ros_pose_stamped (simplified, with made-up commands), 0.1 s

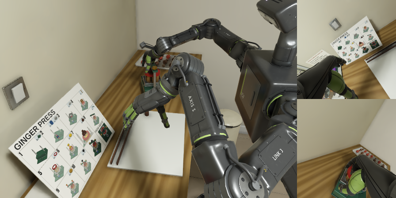R 535 -433 206, 32 -3 -95, 35 -93 14, 36, tips 15 12 124, 15 82 126, 6 43 74, -10 40 66, -22 39 60. L 449 195 307, 0 0 -100, -100 0 0, 96, tips 15 12 123, 21 -106 124, 4 -106 125, -13 -107 122, -28 -104 102. Base. Camera 385 726 736, 9 -84 -54, -99 -11 -1
right_pose: {position: {x: 0.5347, y: -0.4327, z: 0.2059}, orientation: {x: 0.969, y: 0.186, z: 0.154, w: 0.045}}
right_gripper: {position: 0.0360}
right_thumb: {thumb_x: 0.0151, thumb_y: 0.0117, thumb_z: 0.1243}
right_index: {index_x: 0.0152, index_y: 0.0822, index_z: 0.1255}
right_middle: {middle_x: 0.0063, middle_y: 0.0432, middle_z: 0.0742}
right_ring: {ring_x: -0.0099, ring_y: 0.0402, ring_z: 0.0660}
right_little: {little_x: -0.0217, little_y: 0.0391, little_z: 0.0598}
left_pose: {position: {x: 0.4490, y: 0.1952, z: 0.3070}, orientation: {x: 0.708, y: -0.707, z: -0.001, w: 0.001}}
left_gripper: {position: 0.0960}
left_thumb: {thumb_x: 0.0150, thumb_y: 0.0120, thumb_z: 0.1231}
left_index: {index_x: 0.0211, index_y: -0.1056, index_z: 0.1242}
left_middle: {middle_x: 0.0040, middle_y: -0.1062, middle_z: 0.1253}
left_ring: {ring_x: -0.0126, ring_y: -0.1069, ring_z: 0.1215}
left_little: {little_x: -0.0282, little_y: -0.1044, little_z: 0.1022}
base: {forward: 0.0000, left: 0.0000, turn_left: 0.000}

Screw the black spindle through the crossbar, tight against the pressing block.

right_pose: {position: {x: 0.5340, y: -0.3746, z: 0.1831}, orientation: {x: 0.955, y: 0.274, z: 0.105, w: 0.039}}
right_gripper: {position: 0.0364}
right_thumb: {thumb_x: 0.0147, thumb_y: 0.0118, thumb_z: 0.1246}
right_index: {index_x: 0.0152, index_y: 0.0824, index_z: 0.1255}
right_middle: {middle_x: 0.0063, middle_y: 0.0432, middle_z: 0.0743}
right_ring: {ring_x: -0.0099, ring_y: 0.0401, ring_z: 0.0657}
right_little: {little_x: -0.0214, little_y: 0.0391, little_z: 0.0599}
left_pose: {position: {x: 0.4490, y: 0.1954, z: 0.3070}, orientation: {x: 0.707, y: -0.707, z: -0.001, w: 0.001}}
base: {forward: -0.0001, left: 0.0001, turn_left: 0.000}
